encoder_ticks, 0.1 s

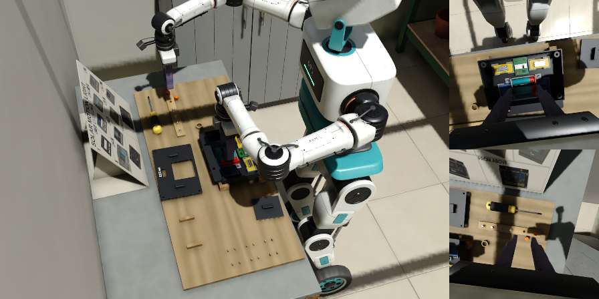R joints 96 41 -96 71 -85 89 26, 567 -294 985, 1 0 -100, 8 -100 0, 37. L joints 87 18 -91 99 -93 89 -94, 415 26 937, 0 0 -100, -8 100 0, 64. Torso joints 393. Base. Camera 665 1165 2312, -13 -63 -76, -98 20 0
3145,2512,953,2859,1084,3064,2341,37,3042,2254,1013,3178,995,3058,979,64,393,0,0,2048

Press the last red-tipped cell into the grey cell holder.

3145,2512,953,2859,1084,3064,2341,37,3040,2259,1013,3182,991,3052,977,54,393,0,0,2048
